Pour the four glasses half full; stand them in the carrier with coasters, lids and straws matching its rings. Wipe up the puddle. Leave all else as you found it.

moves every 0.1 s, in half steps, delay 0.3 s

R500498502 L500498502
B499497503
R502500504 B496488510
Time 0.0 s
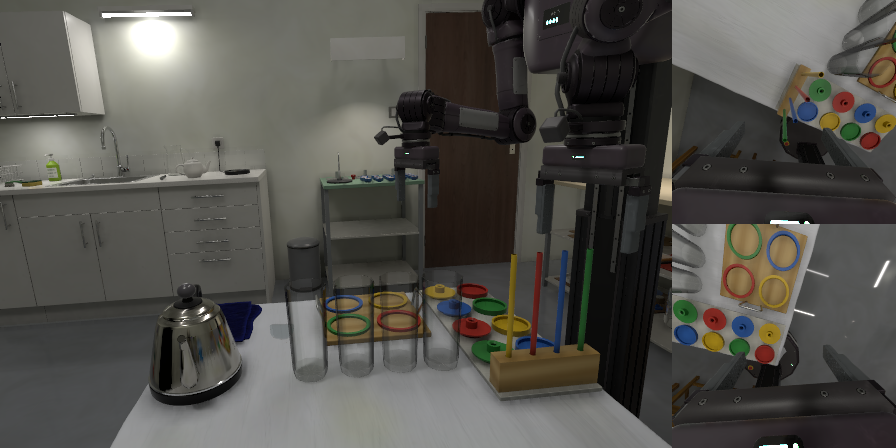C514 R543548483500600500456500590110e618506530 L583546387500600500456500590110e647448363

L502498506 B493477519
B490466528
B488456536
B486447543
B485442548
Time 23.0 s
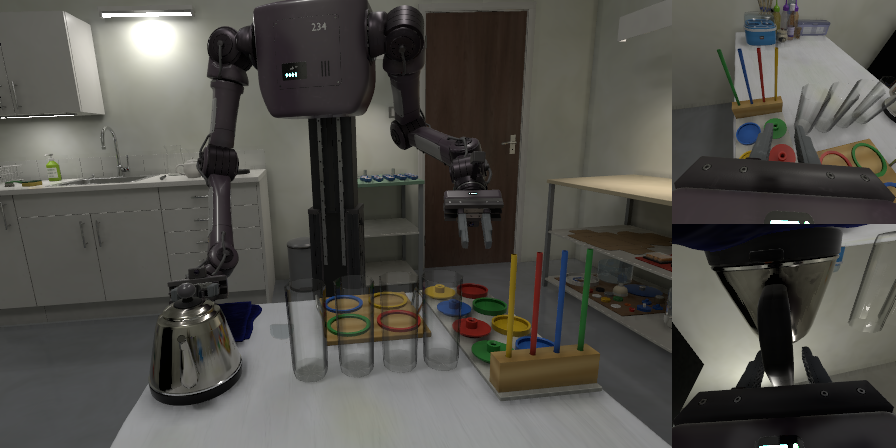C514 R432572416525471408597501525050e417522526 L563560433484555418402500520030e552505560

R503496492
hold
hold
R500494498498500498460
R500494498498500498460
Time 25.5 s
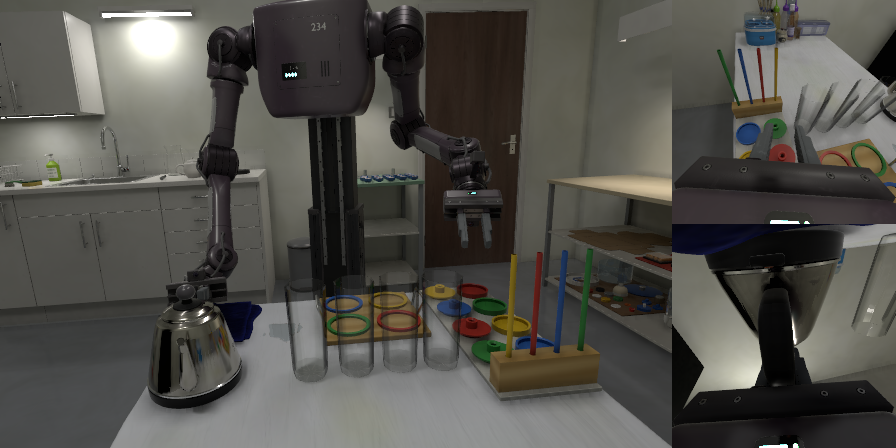C514 R433573414524472407597500525018e418522524 L563560433484555418402500520030e552505560

R503468492504498502500
R503458492502498502500
R503444492500500500500
R501430492498500500500
R506422498498498500500
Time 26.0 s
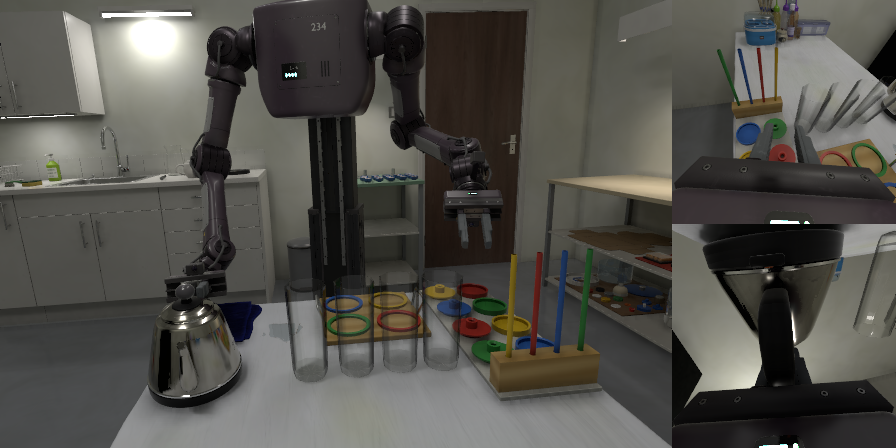C514 R433570412525480405597500526018e412521528 L563560433484555418402500520030e552505560

R510434525496494498500e466484532
R516454557494488498500
R519468573498484500500
R515464571498484500500
R515466569496486498500
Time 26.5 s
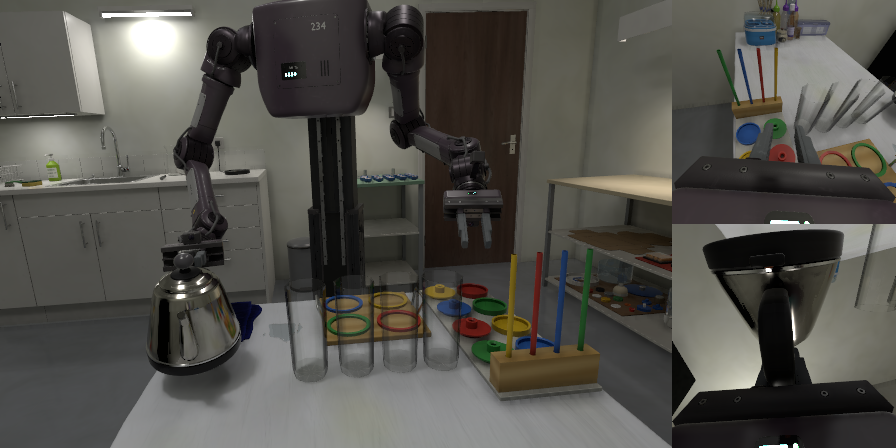C514 R435556414528487405596500529018e397516536 L563560433484555418402500520030e552505561

R519470569496486498500
R527468566496484500500
R536468562496484500500
R547472549498488498500
R554476532496490496500
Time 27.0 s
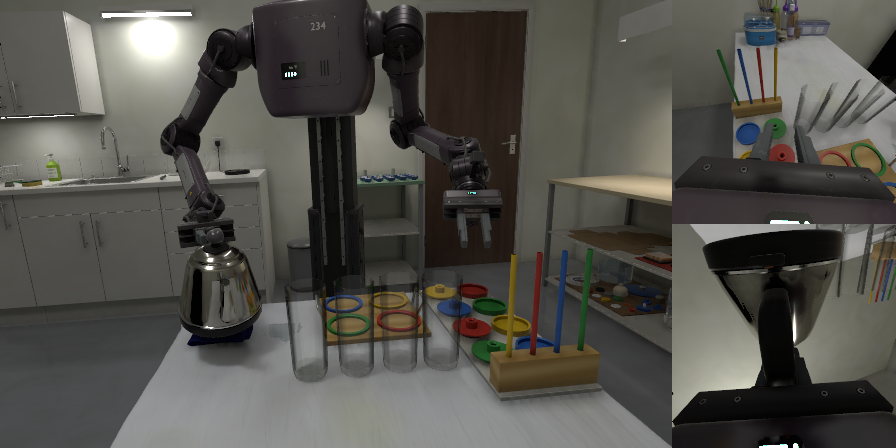C514 R439551434542493410591500542018e384506549 L563560433484555418402500520030e552505560

R559480514494494496500
R560484500496496496500
R558486492
R551490490
R532490494
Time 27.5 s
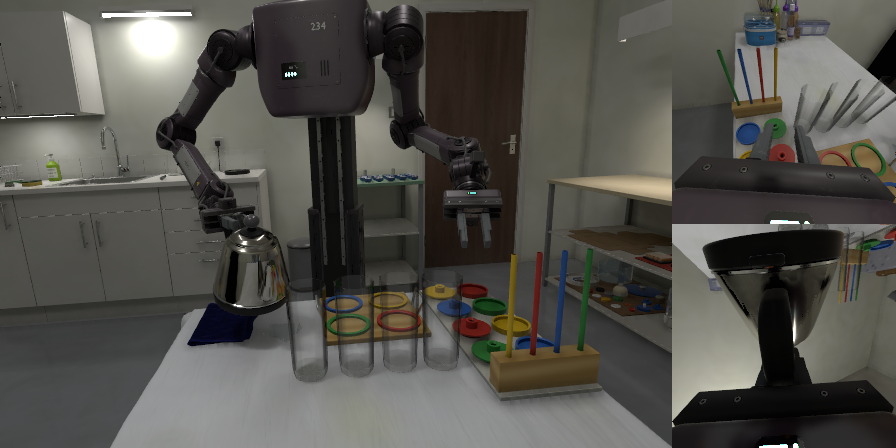C514 R453547443550496414586500550018e380502552 L563560433484555418402500520030e552505560

R512492499
R500492502494500498500
hold
R498492502492500497500
R500492502492500495500
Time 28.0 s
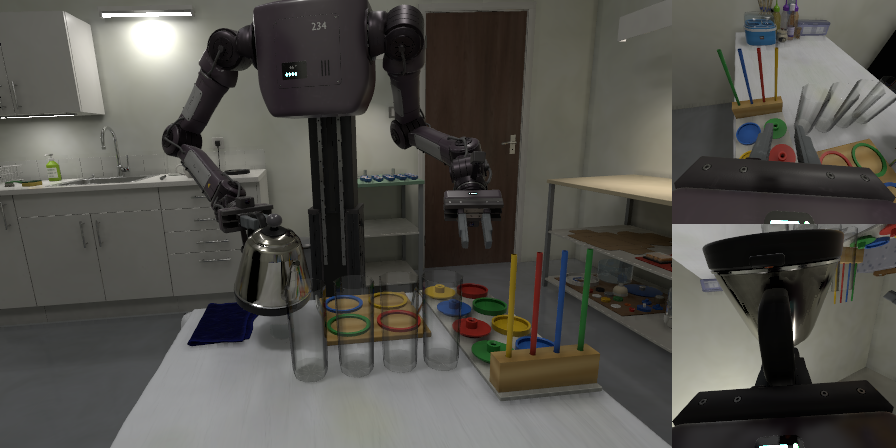C514 R462547441551496414586500551018e385506549 L563560433484555418402500520030e552505560

hold
hold
hold
R500492502494500496500
R500492502496500498500
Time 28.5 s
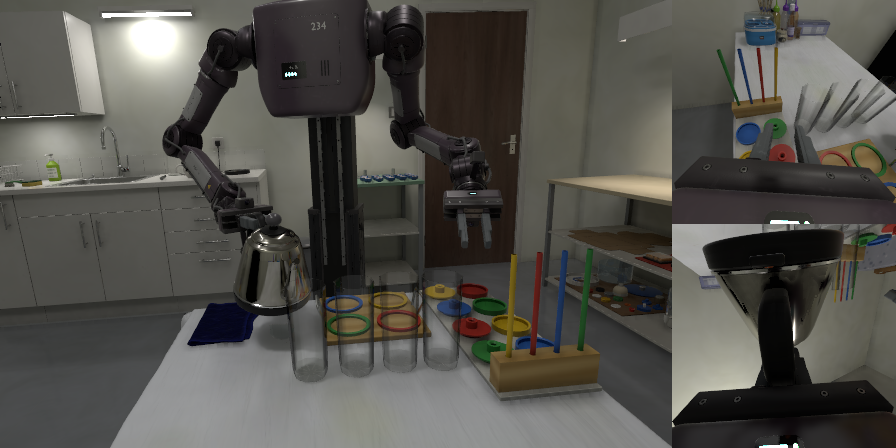C514 R461547441551494414586500551018e385507549 L563560433484555418402500520030e552505560

R502492498502500502500
R504488496506500504500
R506482496506500504500
R506478496506500504500
R506478496506500504500
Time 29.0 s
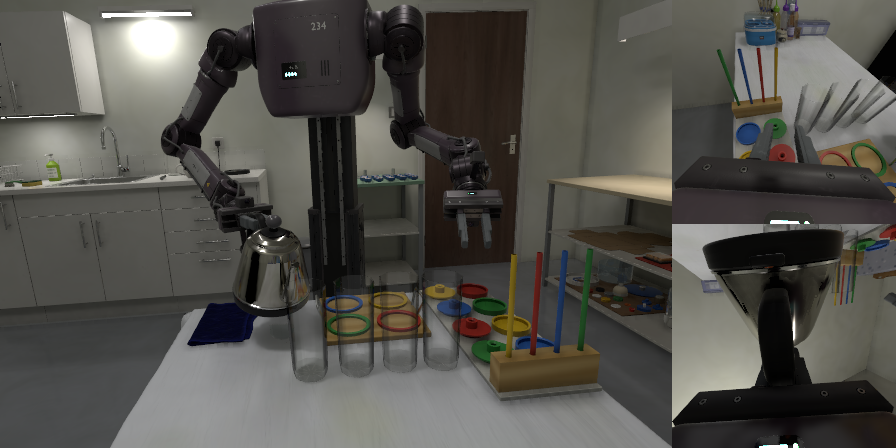C514 R461547440551499414586500551018e384506549 L563560433484555418402500520030e552505560

R506478496506500504500
R506476496506500504500
R506476496504500504500
R506478496502498502500
R504482498500498500500
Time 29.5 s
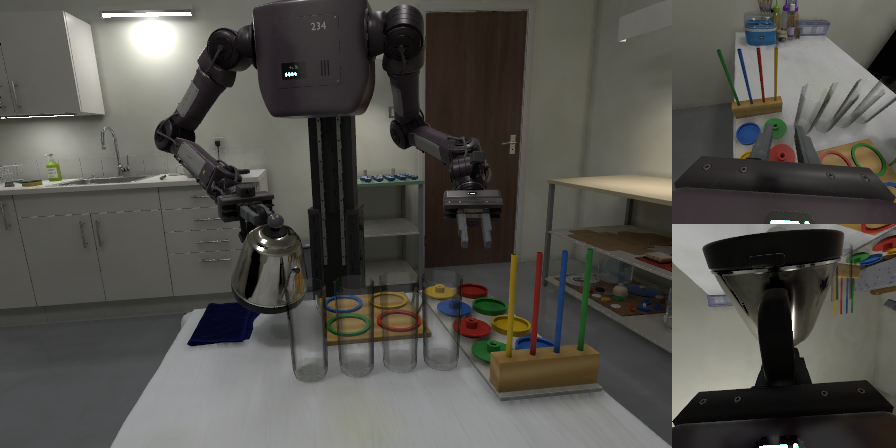C514 R463544438550513415586500551018e381503548 L563560433484555418402500520030e552505560

R504486500500500500500
R502488502
R502488502498500500500
R502488500
R502490500498500498500
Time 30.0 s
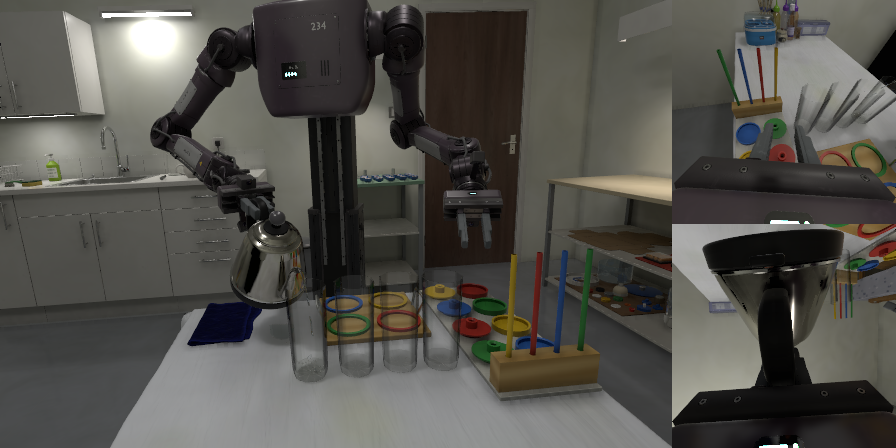C514 R464541437550520416586500551018e379501546 L563560433484555418402500520030e552505560

R502490500498500498500
hold
hold
R500492504498500498500
hold
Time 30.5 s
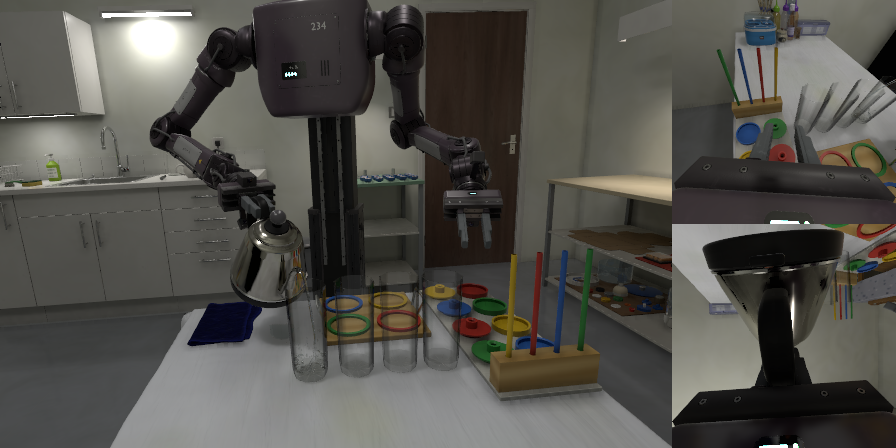C514 R464540436550522416586500551018e379501546 L563560433484555418402500520030e552505560

R500490502
hold
hold
R502492502498500500500
hold
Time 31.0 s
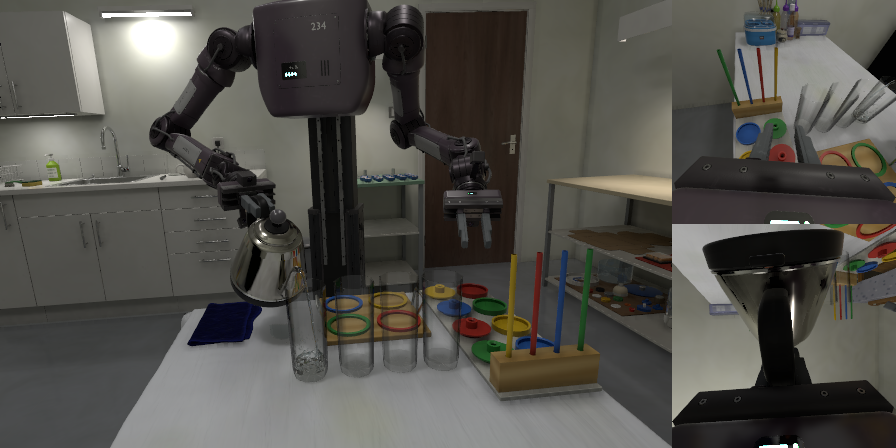C514 R464540436550522416586500551018e378501546 L563560433484555418402500520030e552505560

hold
hold
R500492504
R500490504498500498500
hold
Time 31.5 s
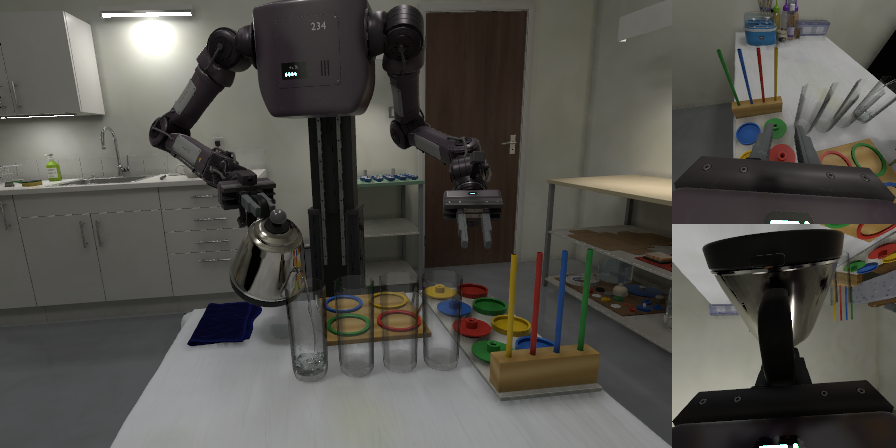C514 R464540436550523416586500551018e378501545 L563560433484555418402500520030e552505560

hold
R500492502
hold
R502492502498500498500
hold
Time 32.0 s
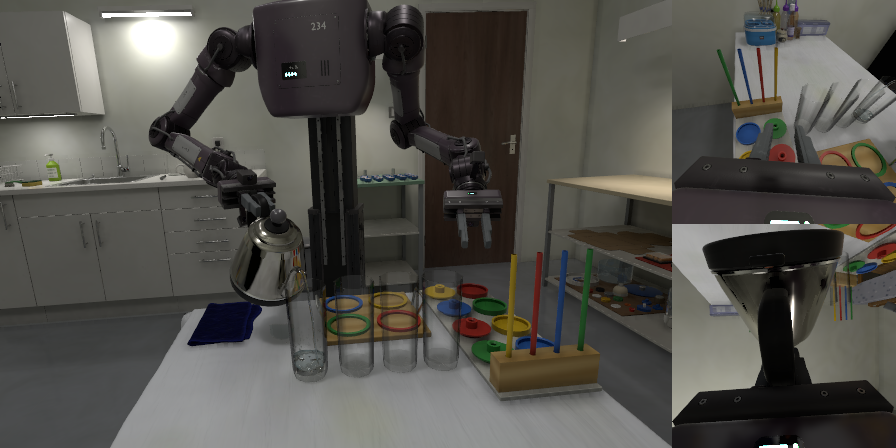C514 R464540436550523417586500551018e378501545 L563560433484555418402500520030e552505560

R500490502
hold
hold
hold
hold
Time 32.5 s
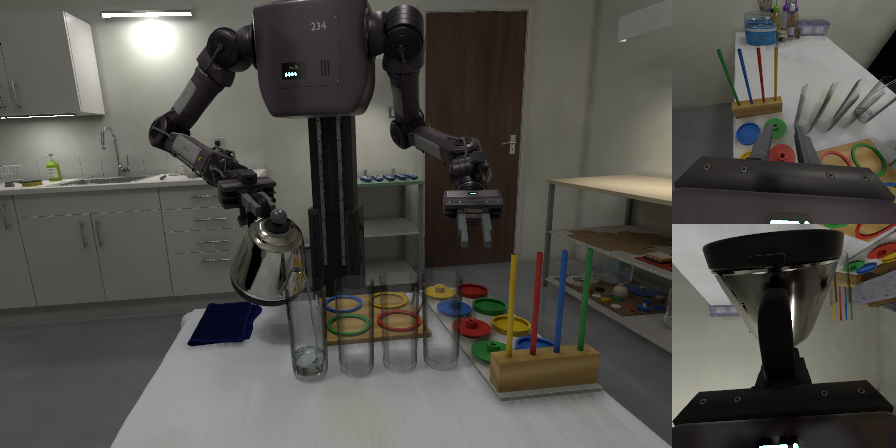C514 R464539436550524417586500552018e378501545 L563560433484555418402500520030e552505560

hold
hold
hold
hold
hold
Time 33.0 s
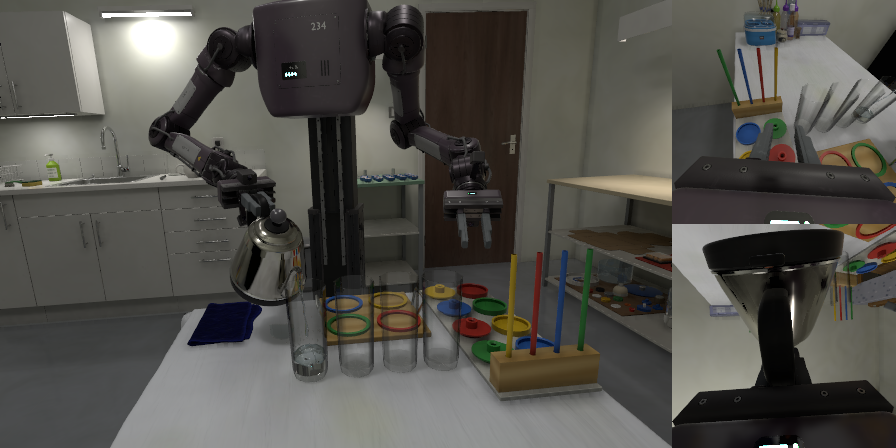C514 R464539436550524417586500551018e378501545 L563560433484555418402500520030e552505560

R502490502
hold
R500490502498500500500
R500492502
R500490502
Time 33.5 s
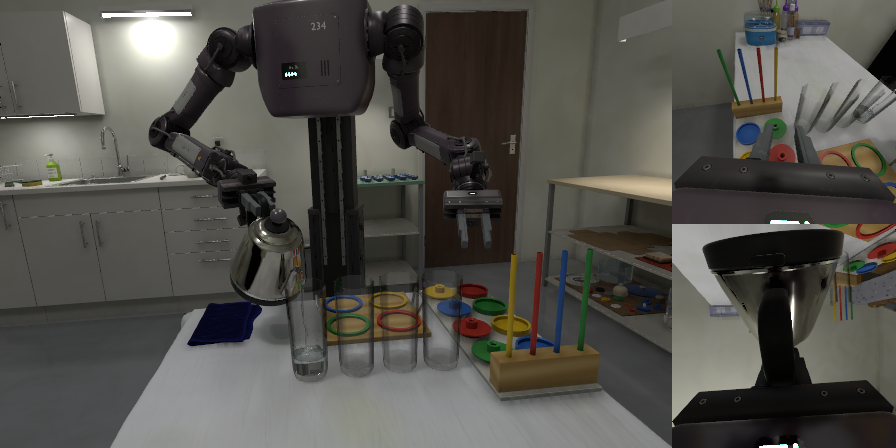C514 R464539436550524417586500551018e378501545 L563560433484555418402500520030e552505560

hold
hold
R500492502
R500492502498500498500
hold
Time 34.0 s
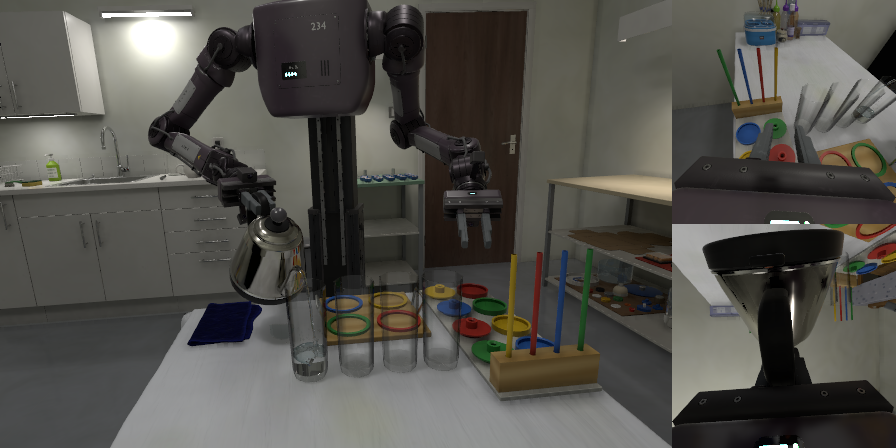C514 R464539436550525417586500551018e378501545 L563560433484555418402500520030e552505560

hold
R502492502498500500500
hold
hold
R500492504
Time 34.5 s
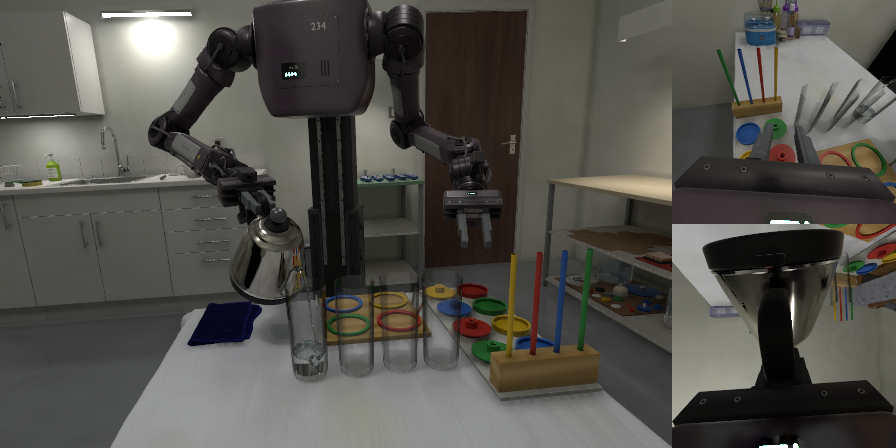C514 R464539435550525417586500551018e378501545 L563560433484555418402500520030e552505560

hold
hold
R500492502498500498500
hold
R500490502
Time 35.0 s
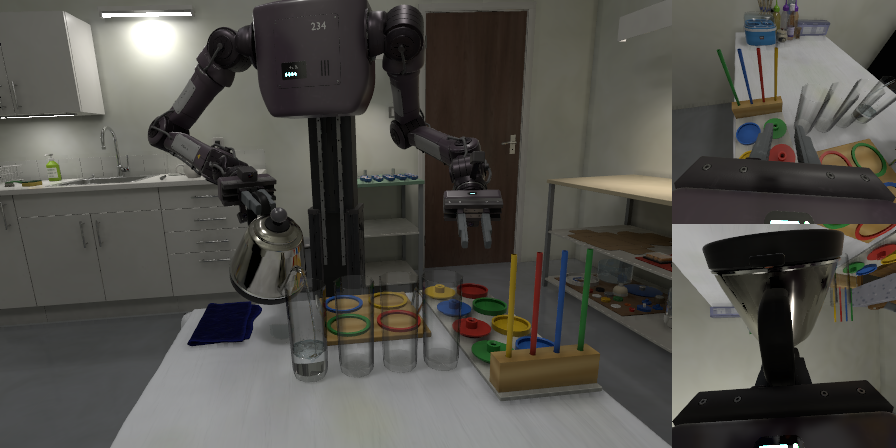C514 R465539435550526417586500551018e378501545 L563560433484555418402500520030e552505560

hold
R502492502498500500500
R502492502
hold
R500492504498500498500
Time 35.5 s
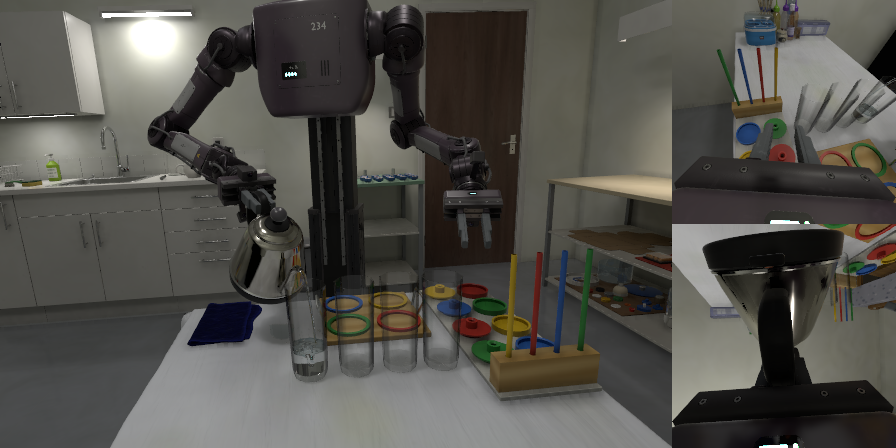C514 R465538435550526417586500551018e378501544 L563560433484555418402500520030e552505560

hold
R500492502
hold
R500492502498500500500
hold
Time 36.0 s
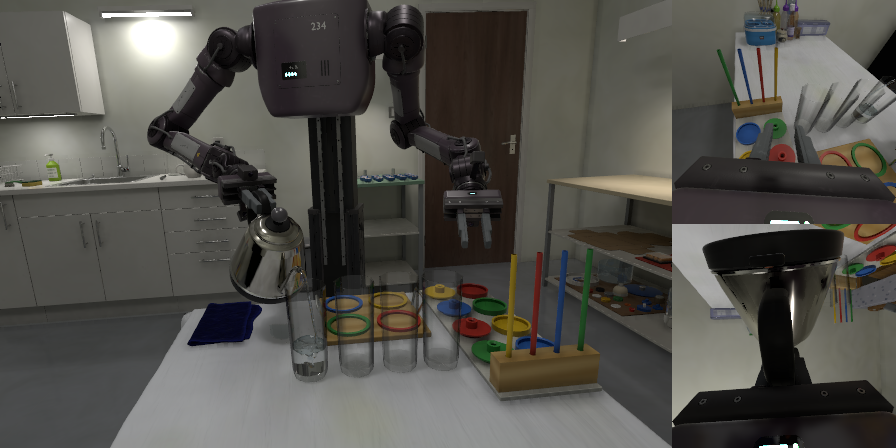C514 R465538435550527418586500552018e378501544 L563560433484555418402500520030e552505560

hold
R500492502498500498500
hold
hold
R502492504
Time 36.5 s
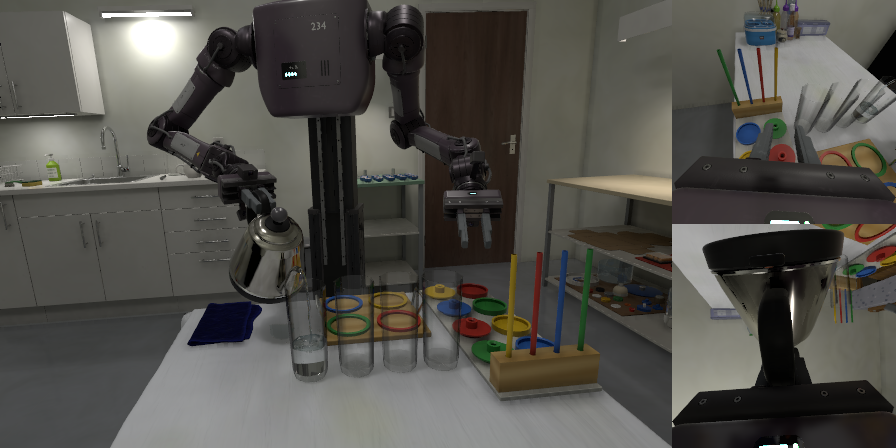C514 R465538435549528418586500552018e378501544 L563560433484555418402500520030e552505560

R502492504498500500500
hold
R500492502498500498500
hold
hold
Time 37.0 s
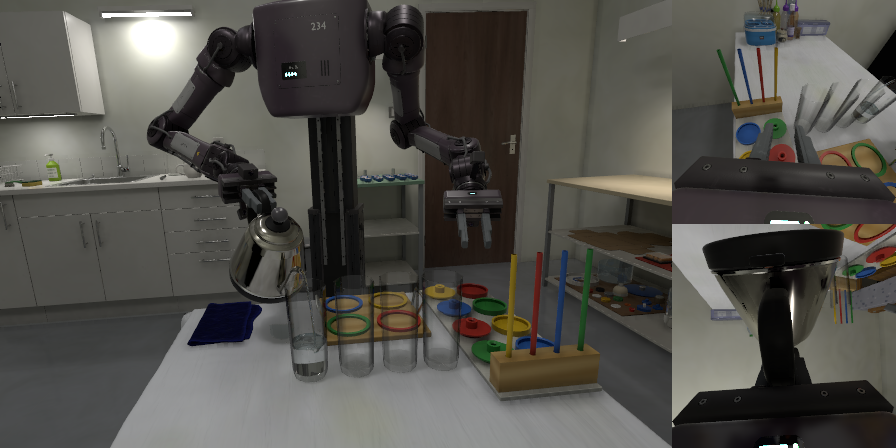C514 R465538435549529418586500551018e378501544 L563560433484555418402500520030e552505560

hold
R500492504498500500500
hold
R500492502
R500492502498500498500
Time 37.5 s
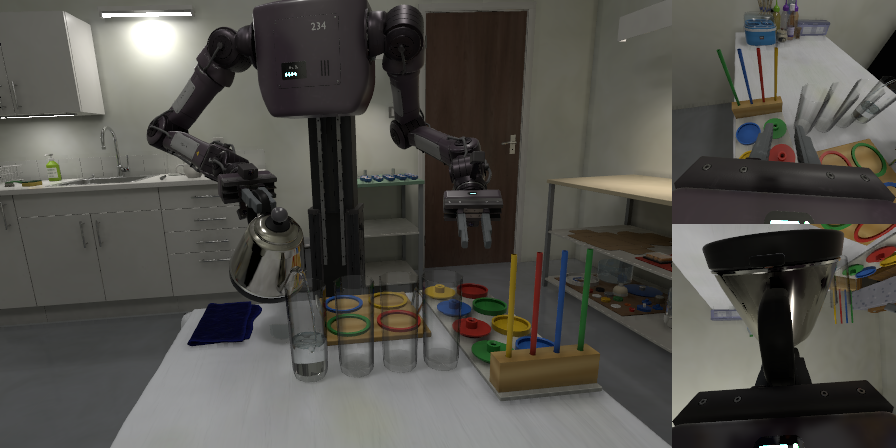C514 R465538435549529418586500551018e378501544 L563560433484555418402500520030e552505560

hold
hold
R500492502
hold
hold
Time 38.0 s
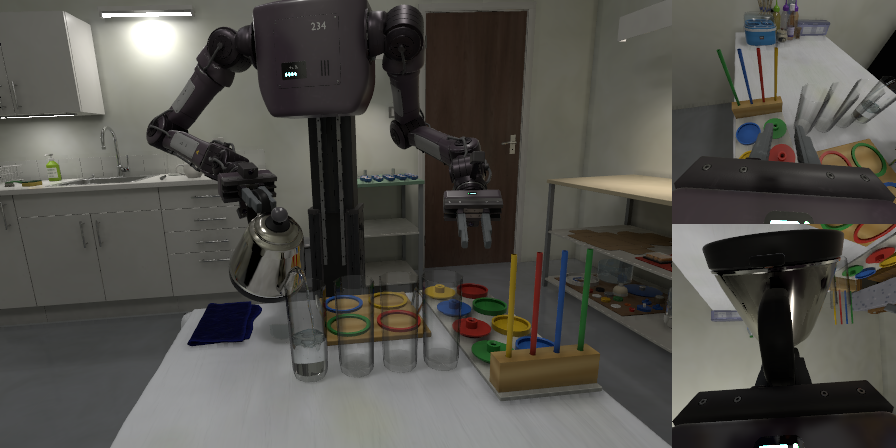C514 R465538435549530418586500551018e378501543 L563560433484555418402500520030e552505560

hold
hold
R500492504
R500490504
hold
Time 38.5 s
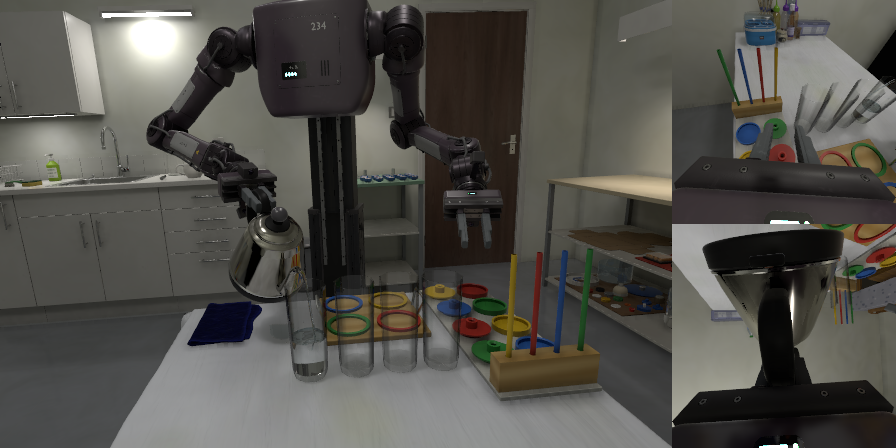C514 R465538434549530418586500551018e378501543 L563560433484555418402500520030e552505560

hold
hold
hold
hold
hold
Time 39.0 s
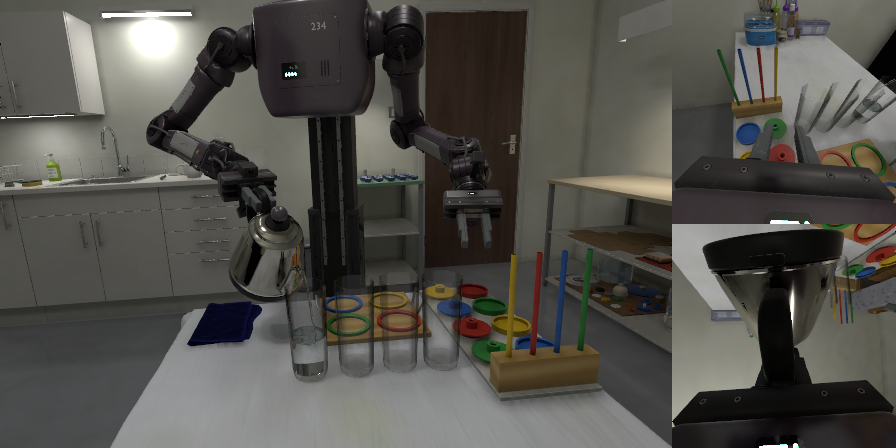C514 R465537435549530418586500551018e377501543 L563560433484555418402500520030e552505560

hold
hold
R502492504
R502490504
R502490502
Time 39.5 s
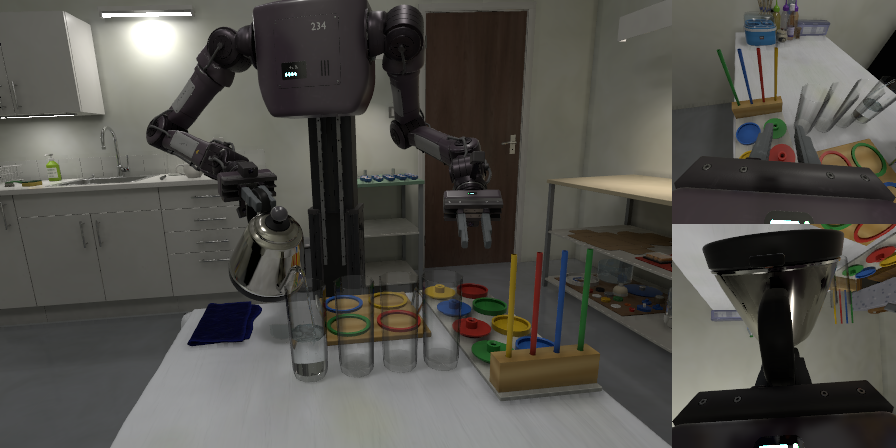C514 R465537434549530418586500551018e377501543 L563560433484555418402500520030e552505560

R500492502500500500500
R500492502
hold
hold
R500492502
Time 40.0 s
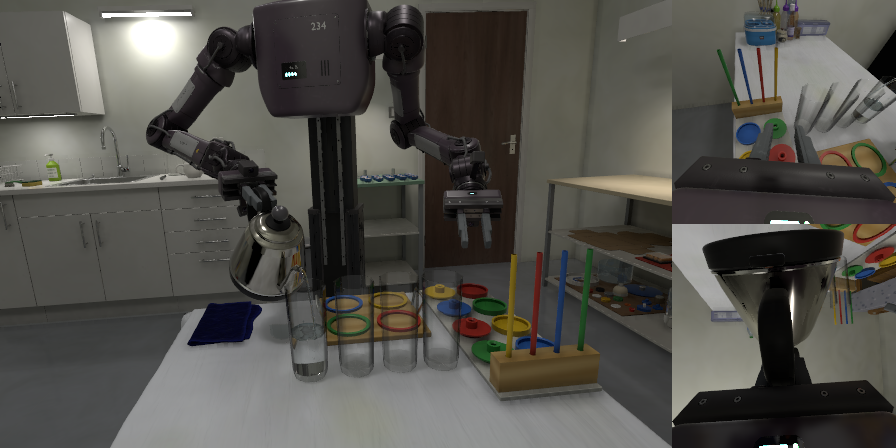C514 R465537434549531418586500552018e377501543 L563560433484555418402500520030e552505560

hold
hold
hold
hold
R502492502500500500500
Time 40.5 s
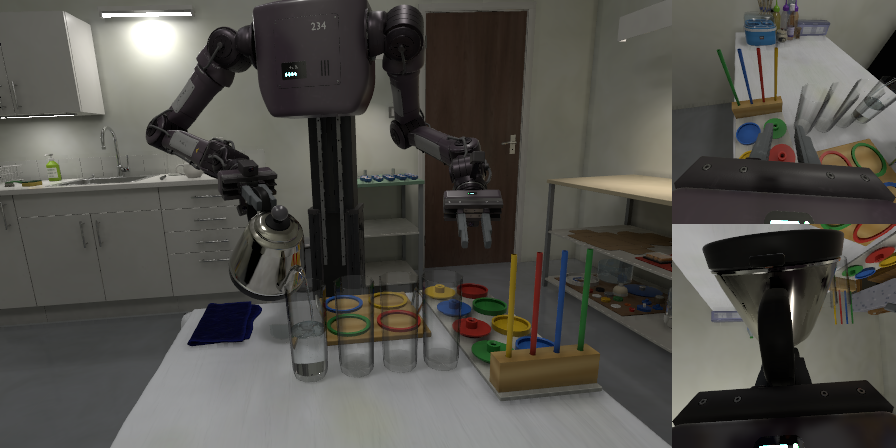C514 R465537434549531418586500551018e377501543 L563560433484555418402500520030e552505560

hold
hold
R500494504496500498500
R499498508494500496500
R495504512489500493500
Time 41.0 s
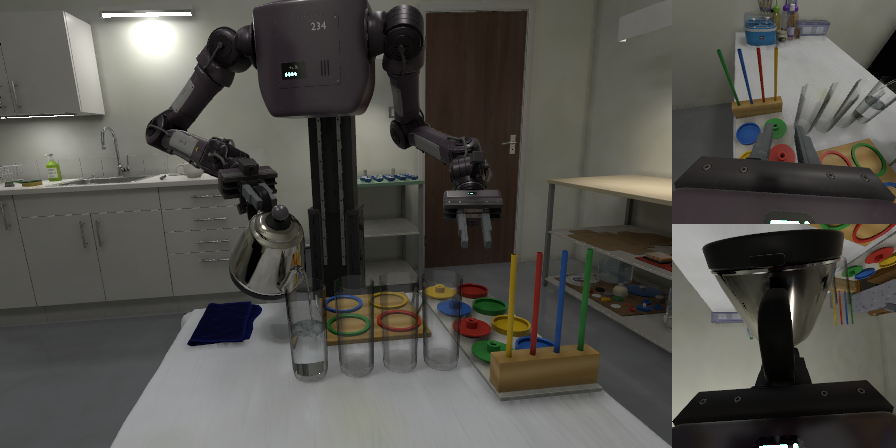C514 R465536434549532419586500551018e377501542 L563560433484555418402500520030e552505560

R493508515487500493500
R493508513487500493500
R495506512487500491500
R495508512487500493500
R495508512490500495500
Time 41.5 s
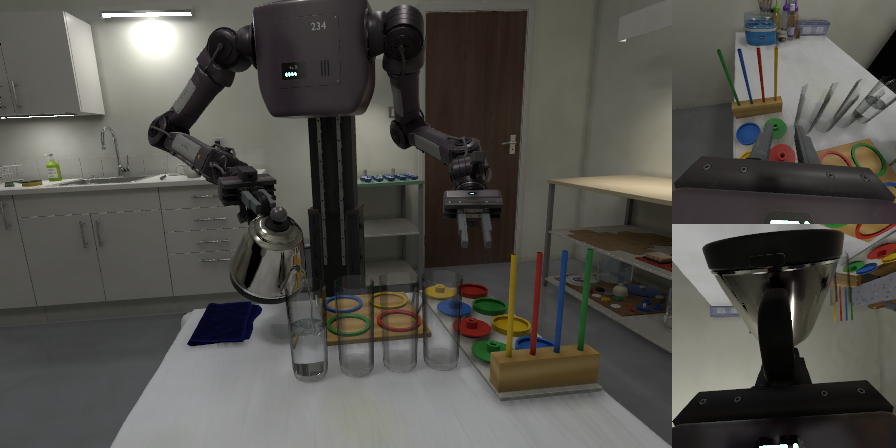C514 R465538435550525417586500551018e378501545 L563560433484555418402500520030e552505560

R499502510490500495500
R519492511492496495500
R541482511496492496500
R553482506498490498500
R554490502496490498500
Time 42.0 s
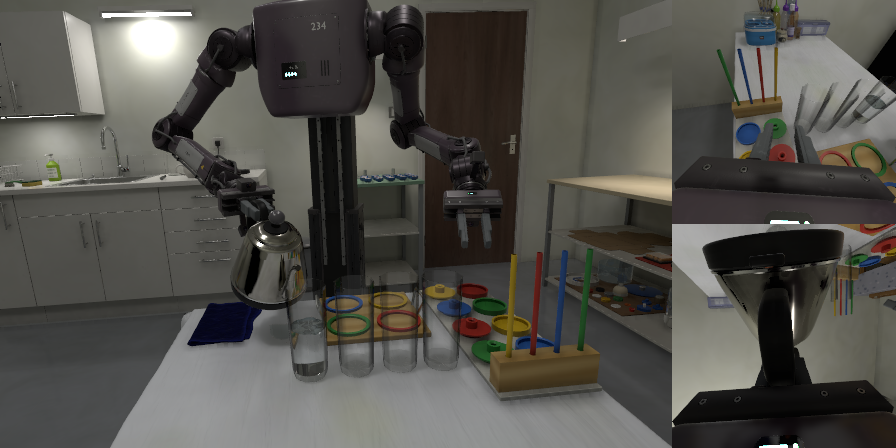C514 R464542438551514415586501552018e380502547 L563560433484555418402500520030e552505560

R552500500496490498500
R544504499496492498500
R526502500498496498500
hold
R498494504
